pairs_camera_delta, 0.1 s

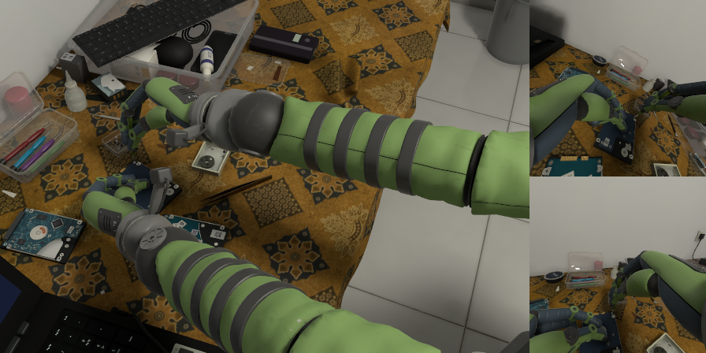R -193 -53 875, -59 45 67, -42 -88 22, 0, tips 14 37 146, 23 46 143, 4 51 144. L -191 13 881, 9 -28 96, 100 4 -8, 0, tips 15 -32 146, 22 -50 144, -1 -34 81. Camera 1453, 0 -63 -78

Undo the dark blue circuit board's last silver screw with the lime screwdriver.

R: position x=+1 y=+1 z=+5 rotation rx=+0.5 ry=-3.1 rz=-4.8 thumb thumb_x=+1 thumb_y=+19 thumb_z=-2 index index_x=-1 index_y=-5 index_z=-2 middle middle_x=+1 middle_y=-15 middle_z=-8 | L: position x=+0 y=+3 z=+2 rotation rx=-0.3 ry=-0.1 rz=+0.1 thumb thumb_x=-3 thumb_y=+0 thumb_z=-1 index index_x=+0 index_y=+0 index_z=+0 middle middle_x=+1 middle_y=+0 middle_z=+0
